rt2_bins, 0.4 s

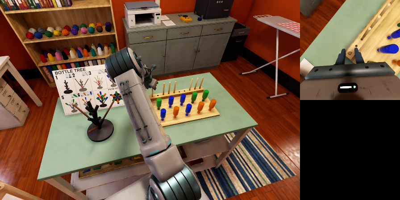R 653 -266 126, 24 -44 -87, -88 -48 0, 28. Base. Head -28 46. Camera -22 112 789, 62 -33 -71, -47 -88 0

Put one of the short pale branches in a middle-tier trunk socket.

0 129 126 124 128 128 128 254 128 128 128 128 128
